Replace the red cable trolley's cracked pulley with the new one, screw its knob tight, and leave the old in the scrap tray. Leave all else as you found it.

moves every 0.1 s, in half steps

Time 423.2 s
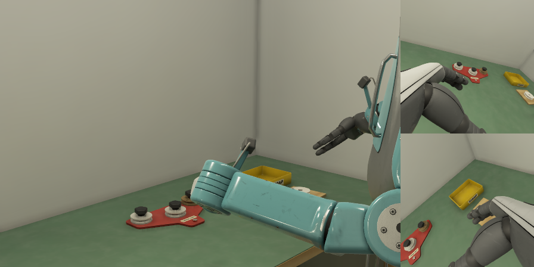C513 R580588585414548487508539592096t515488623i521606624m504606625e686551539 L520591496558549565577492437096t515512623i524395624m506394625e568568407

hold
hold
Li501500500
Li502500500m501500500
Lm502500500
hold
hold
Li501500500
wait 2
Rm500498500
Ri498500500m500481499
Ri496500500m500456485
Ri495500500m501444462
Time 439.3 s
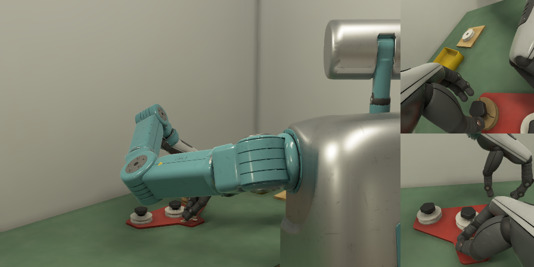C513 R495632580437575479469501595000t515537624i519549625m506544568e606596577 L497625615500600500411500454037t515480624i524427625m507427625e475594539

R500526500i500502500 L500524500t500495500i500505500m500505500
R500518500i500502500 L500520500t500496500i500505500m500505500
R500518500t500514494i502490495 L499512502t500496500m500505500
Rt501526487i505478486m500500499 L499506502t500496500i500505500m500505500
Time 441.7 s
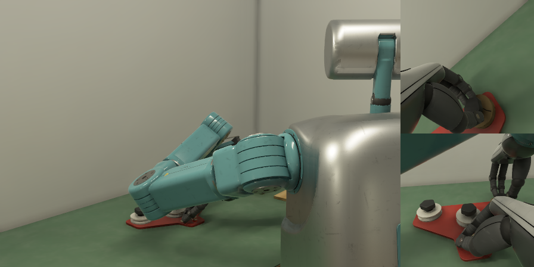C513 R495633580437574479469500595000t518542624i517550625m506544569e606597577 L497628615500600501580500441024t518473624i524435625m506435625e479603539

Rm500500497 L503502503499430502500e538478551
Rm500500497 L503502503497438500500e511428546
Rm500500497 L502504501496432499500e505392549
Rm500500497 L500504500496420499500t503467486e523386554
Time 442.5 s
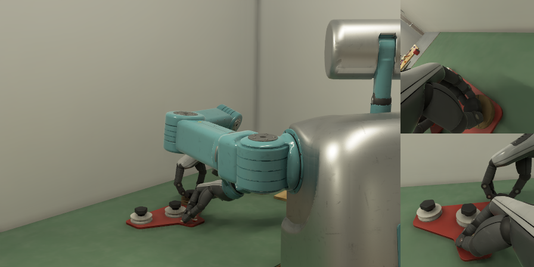C513 R495633580436574479469500595000t518542624i517550625m506545563e606597577 L497628615499600500585500553023t517473624i523435625m505434625e494573560

L499502502498444499500e547484522
L499502502500470500500
hold
hold
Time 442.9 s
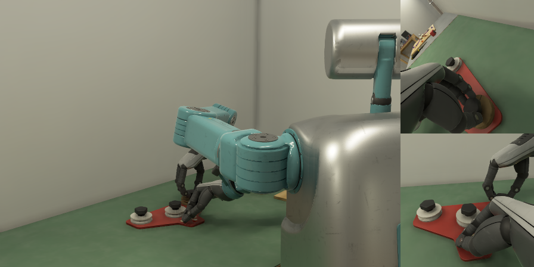C513 R495633580436574479469500595000t518542624i517550625m506545563e606597577 L497628615499600500574501568023t516473624i524435625m505434625e501571563

L500502500498500499500t502470489i497515495m500515494
L500502500498498499500t501486496i499507498m500507498e504492501
L499502502498500499500t500501500i500499500m500499500e504488501
L499502502498506499500e500488497
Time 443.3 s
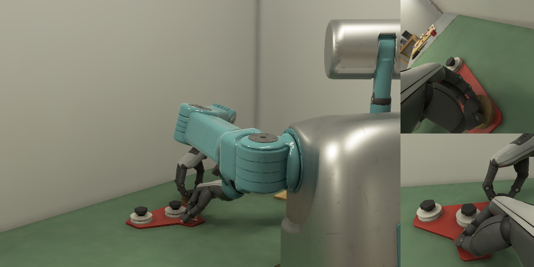C513 R495633580436574479469500595000t518542624i517550625m506545563e606597577 L497628615499600500574501567026t516475624i524434625m505433625e501570563

L500502500500526500500t500501500i500498500m500498500e482482490
L499502502500552500500t500501500i500498500m500498500
L497504500500580500500t500503500i500497500m500497500
L499502502500600500500t499509500i500491500m500490500e433466456
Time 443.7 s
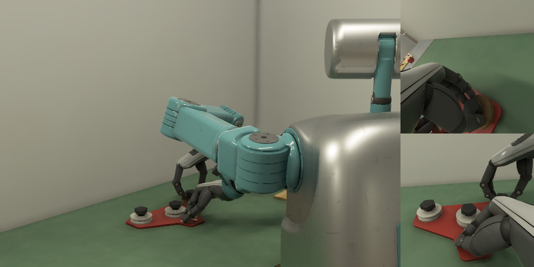C513 R495633580436574479469500595000t518542624i517550625m506545563e606597577 L497628615499600500596501528032t516477624i524431625m505430625e494566559

L498500499498610499500t499510500i500493500m501492500
L500500500498612499500t499506500m501495500
L500500500501610498500t500501500e426480429
L500502500501610498500t500498500
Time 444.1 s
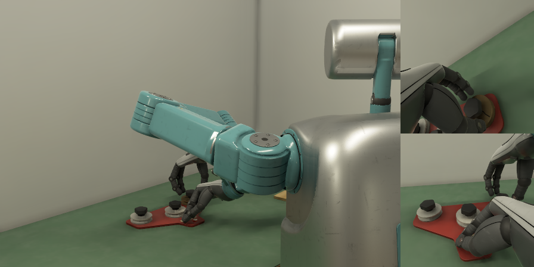C513 R495633580437574479469500595000t518542624i517550625m506545563e606597577 L497628615499600500586501448045t515484624i524424625m506423625e479560547

L500502500498612499500
L500502500498610499500e443508425
L499500502501604498500
L497500500501598498500
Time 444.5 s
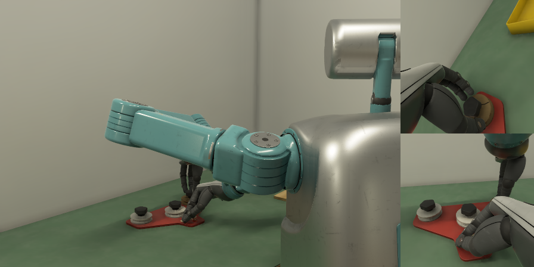C513 R495633580437574479469500595000t518542624i517550625m506545563e606597577 L497628615499600500523500403044t515483624i524424625m506423625e467561532

L497502500500588497500e480504465
L497502503500578497500i499499500
L496500505501572498500
L496500505500572500500
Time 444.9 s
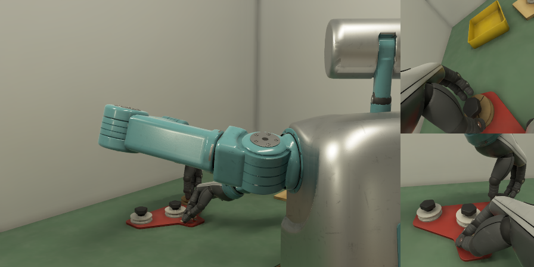C513 R495633580437574479469500595000t518542624i517550625m506545563e606597577 L497628615500600500466500406044t515483624i523424625m506423625e464563527

L497500503500574500500e501550511
L499502502500578500500e507564522
L497504500500588500500t500495500i500505500m500505500e522564542
L499502502500600500500
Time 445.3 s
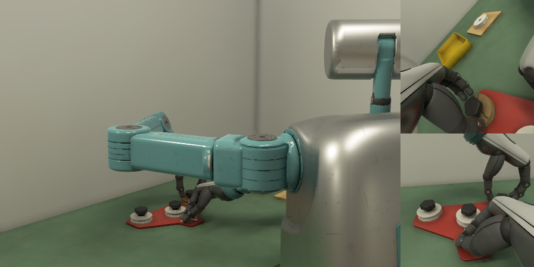C513 R495633580437574479469500595000t518542624i517550625m506545563e606597577 L497628615500600500418500443040t515481624i523426625m506426625e466575532

L502502501500594500500m500505500
L502500501500574500500t500496500i500504500m500505500
L500502500500546500500t500496500i500504500m500505500
Li500504500m500505500
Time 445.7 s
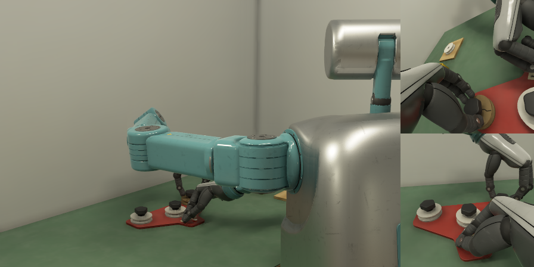C513 R495633580437574479469500595000t518542624i517550625m506545563e606597577 L497628615502600501401502486030t516477624i523431625m506432625e476578545

Lt500501500i500504500m500505500
Li500504500m500505500
L499502502499500502500i500505500m500499500
Lt500492499i500502500m500502499
